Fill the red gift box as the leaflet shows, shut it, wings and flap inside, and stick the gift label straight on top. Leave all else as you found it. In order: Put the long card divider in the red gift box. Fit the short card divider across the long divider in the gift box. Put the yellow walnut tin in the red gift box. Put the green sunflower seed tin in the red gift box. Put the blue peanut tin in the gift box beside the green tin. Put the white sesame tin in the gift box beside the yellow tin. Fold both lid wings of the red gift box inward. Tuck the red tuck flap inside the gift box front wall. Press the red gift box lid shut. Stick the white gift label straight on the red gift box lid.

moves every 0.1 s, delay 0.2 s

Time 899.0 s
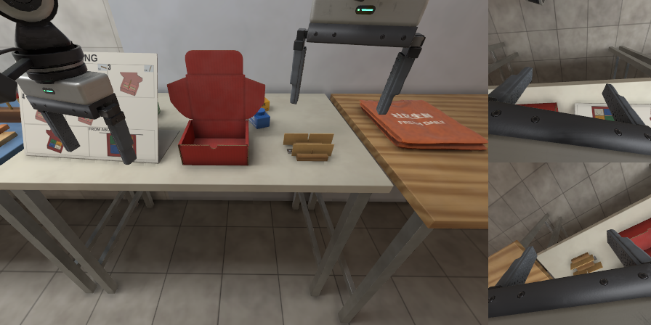C538 R533533326500600500404500529110e578491272 L439554325500600500404500529110e386501276 E517538

hold
R500498500 L500498500
R500493500e500493500 L500493500e500493500
R500487500e500486500 L500487500e500486500
R500481500e500481500 L500481500e500481500
R500477500e499479500 L500477500e500479500
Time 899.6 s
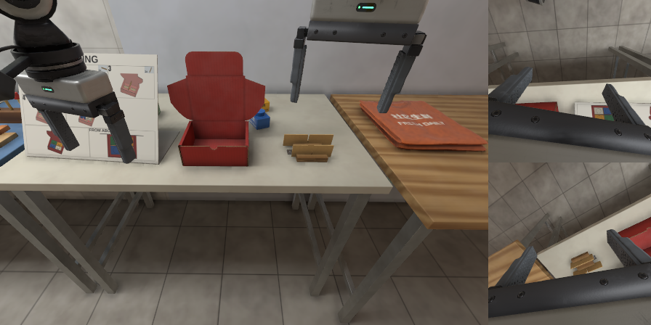C538 R533533326500600500404500529110e578492271 L439554325500600500404500529110e386502275 E517538

R500474500e498478500 L500473500e501477499
R500478500e499480500 L500478500e501479500
R500481500e500481500 L500481500e500481500
R500481500e500480500 L500482500e500481500
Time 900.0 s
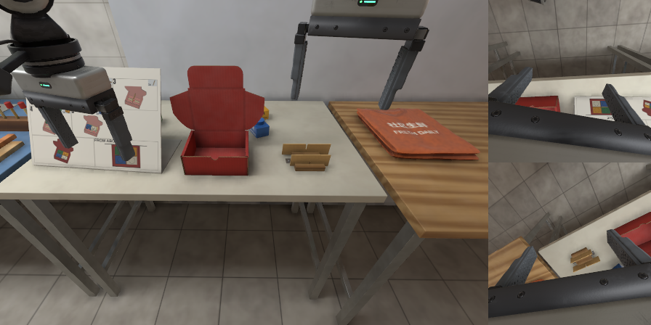C538 R533531326500600500404500529110e578492271 L439552325500600500404500529110e386502275 E517538

R500481500e501480500 L500482500e500481500
R500480500e500480500 L500480500e500479500
R500480500e500480500 L500479500e500479500
R500480500e500480500 L500480500e500480500
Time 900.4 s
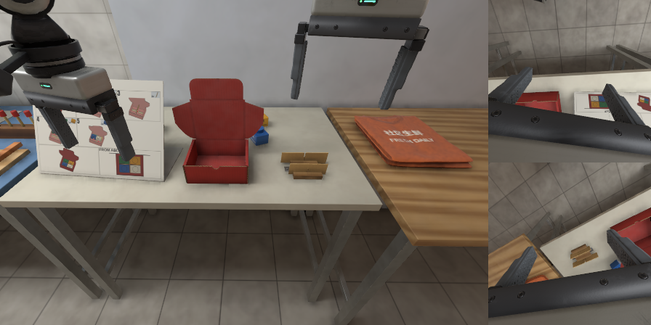C538 R533531326500600500404500529110e578492271 L439553325500600500404500529110e386502275 E517538

R500480500e500480500 L500480500e500481500
R500481500e500480500 L500481500e500481500
R500482500e500481500 L500482500e500481500
R500482500e500481500 L500482500e500481500
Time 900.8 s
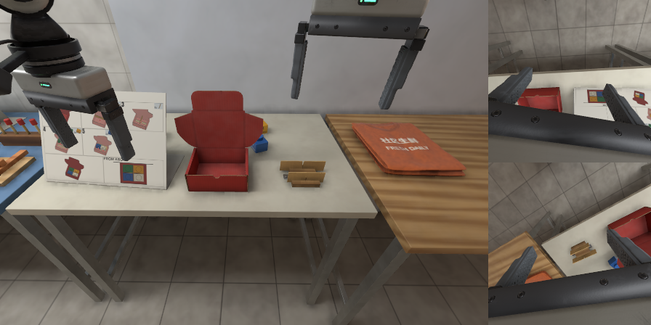C538 R533531326500600500404500529110e578492271 L439552325500600500404500529110e386502275 E517538

R500484500e501482501 L500484500e499482501
R500490500e502486501 L500490500e499486501
hold
hold
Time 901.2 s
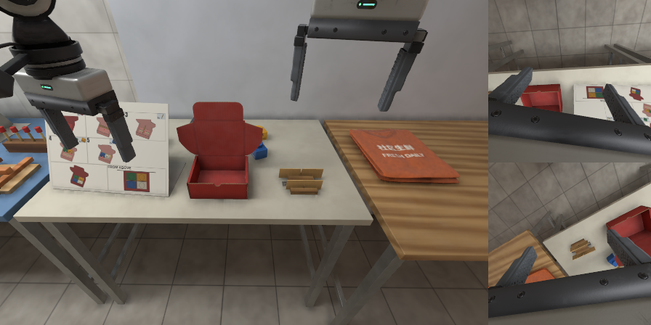C538 R533532326500600500404500529110e578492271 L439554325500600500404500529110e386502276 E517538

hold
hold
hold
B500500501
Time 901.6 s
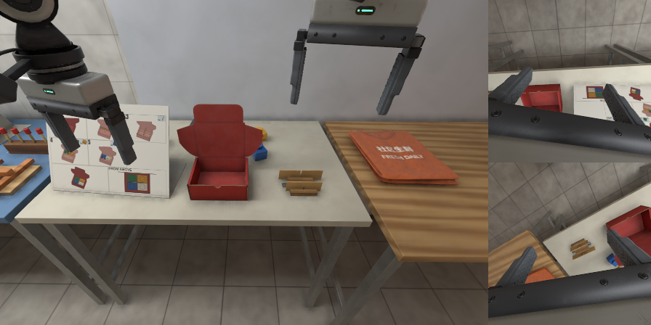C538 R533533326500600500404500529110e579491272 L439554325500600500404500529110e386501276 E517538

B500500506
B500500515
B500500524
R499499500 L499500500 B500500533
B500500542
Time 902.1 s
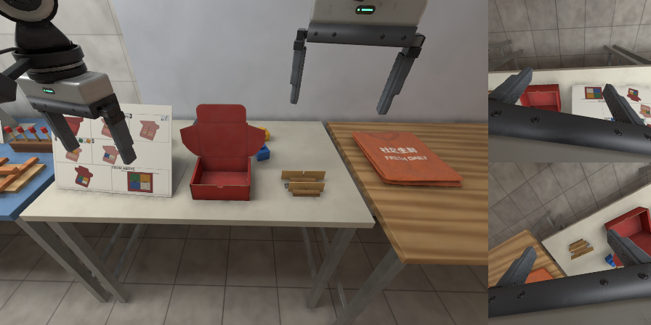C538 R533533326500600500404500529110e578491272 L439554325500600500404500529110e386501276 E517538

R499500500 B500500550
L499500499 B500500557
R499500500 B500500563
B500500568
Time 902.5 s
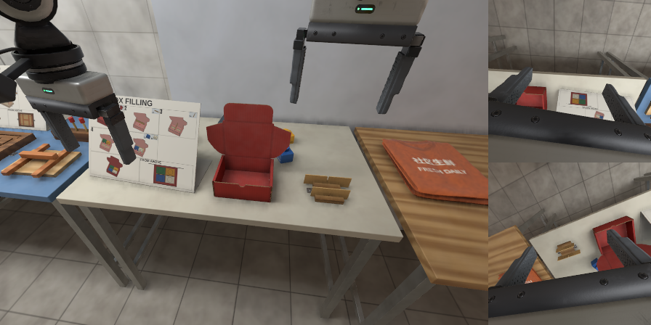C538 R533533326500600500404500529110e578491272 L438554325500600500404500529110e386501275 E517538

B500500572
B500500576
B500500579
B500500580
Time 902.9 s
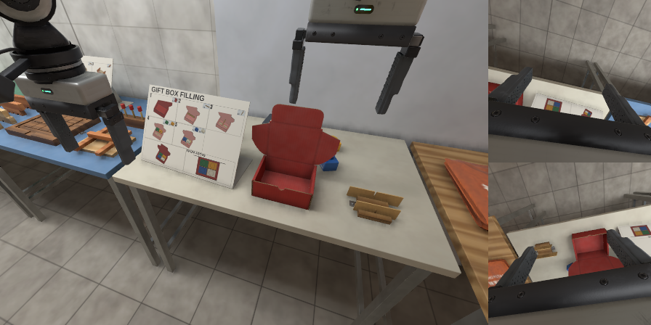C538 R533533326500600500404500529110e578491272 L438554325500600500404500529110e386502275 E517538

L499500500 B500500580
R500500500 B500500579
B500500577
B500500574
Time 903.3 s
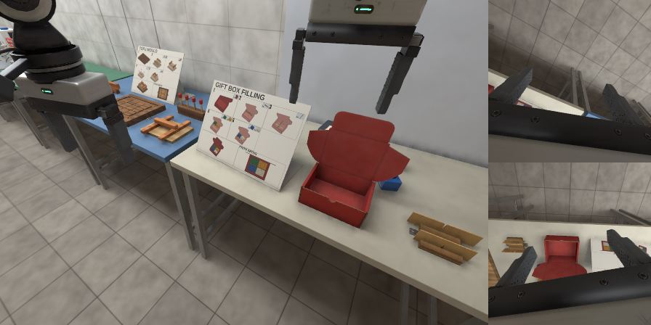C538 R533533326500600500404500529110e578491272 L438554325500600500404500529110e385502275 E517538

B500500569
L501499500 B500500564
B500500558
B500500552
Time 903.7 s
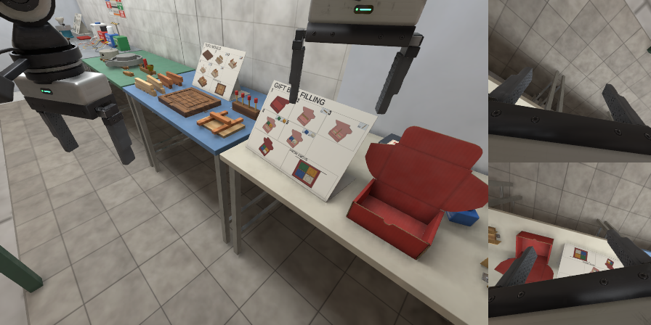C538 R533533326500600500404500529110e578491272 L438554325500600500404500529110e385502275 E517538

B500500544
B500500536
R501500500 L501500500 B500500527
B500500518
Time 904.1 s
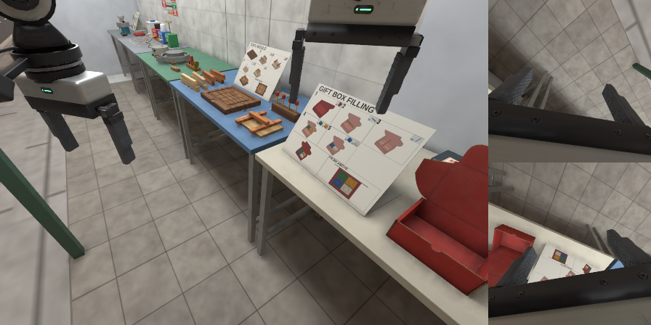C538 R533533326500600500404500529110e578491272 L438554325500600500404500529110e386502275 E517538

R502500500 L501500501 B500500508
B503500500
L501500500 B511500495
B521500492
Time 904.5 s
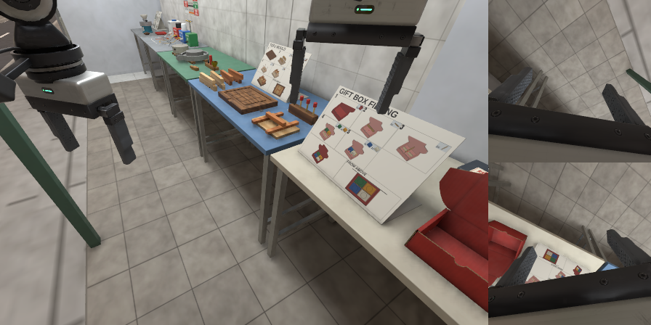C538 R533533326500600500404500529110e578491272 L439554325500600500404500529110e386501276 E517538

B531500488
B540499485
B547499482
B554499479
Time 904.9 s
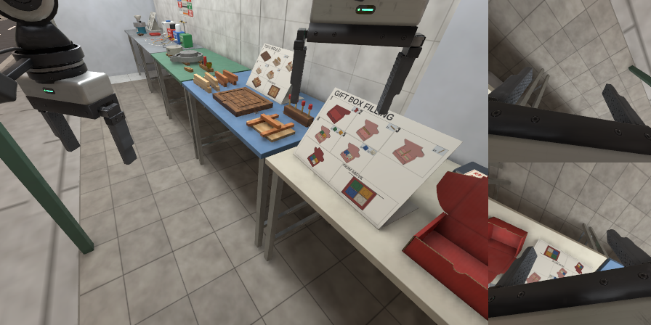C538 R533533326500600500404500529110e579491272 L439554325500600500404500529110e386501276 E517538

B559499477
B563499476
R501500500 B566498474
B567498474
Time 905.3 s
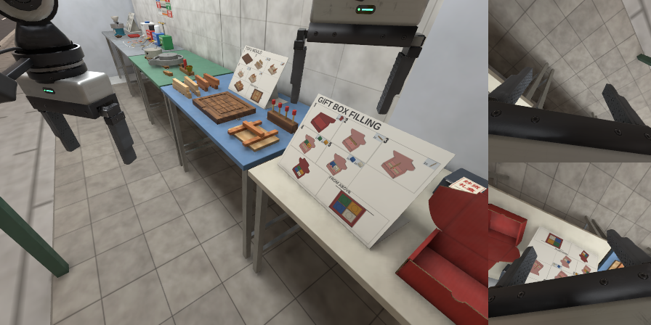C538 R533533326500600500404500529110e579491272 L439554325500600500404500529110e386501276 E517538

B567498474
B565499475
L500500500 B562499476
B557499477
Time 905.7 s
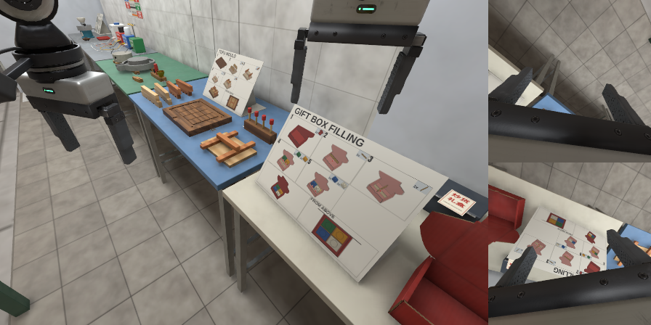C538 R533533326500600500404500529110e579491271 L439554325500600500404500529110e386501275 E517538

B551499480
B544499483
R499500499 B536499486
B527500489
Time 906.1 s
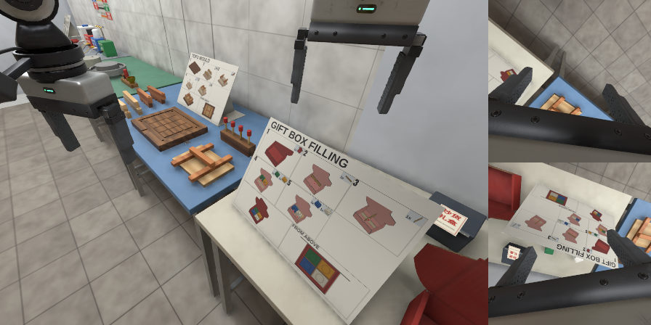C539 R533533326500600500404500529110e578491271 L439554325500600500404500529110e386501275 E517538

B517500493
B508500496
L499499498 B501500493
B499500482
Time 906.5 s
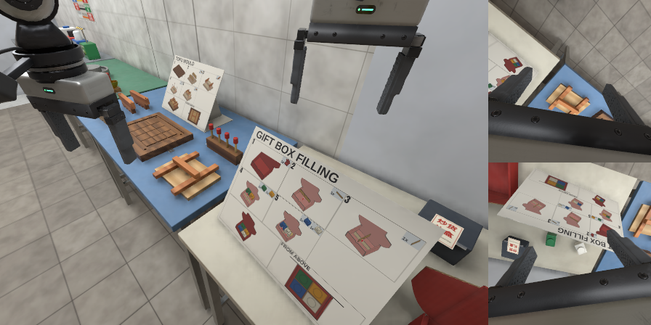C539 R533533326500600500404500529110e578491271 L439554325500600500404500529110e386501275 E517538

B500500466
L502500501 B501500452
R502500500 B501500442
L501500500 B501500434
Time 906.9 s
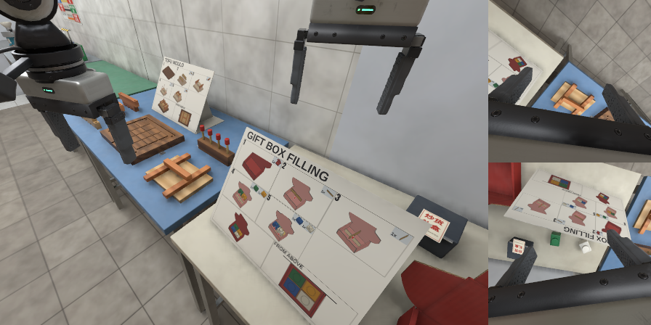C538 R533533326500600500404500529110e579491272 L439554325500600500404500529110e386501276 E517538

B501500430
B500500431
B500500435
B500500442
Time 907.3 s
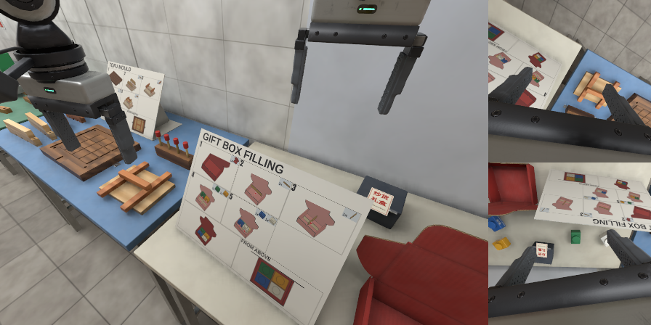C538 R533533326500600500404500529110e579491271 L439554325500600500404500529110e386501276 E517538

B500500453
B500500466
R499500500 L499500500 B500500481
hold
